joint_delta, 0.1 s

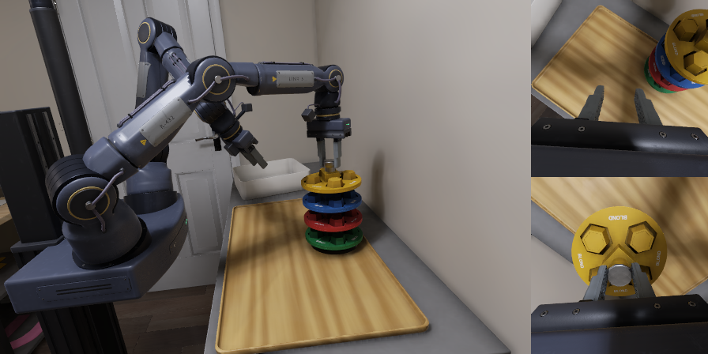R joints -32 68 -18 36 -1 86 156, 610 39 1059, 0 0 -100, -74 67 0, 34. L joints -41 21 -6 125 -66 52 -69, 411 125 1061, 50 29 -82, 50 -86 0, 44. Torso joints 579. Base. Camera 406 -795 1289, 2 96 -29, 99 -6 -10

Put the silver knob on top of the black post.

R500501500501500499500515 B500500500
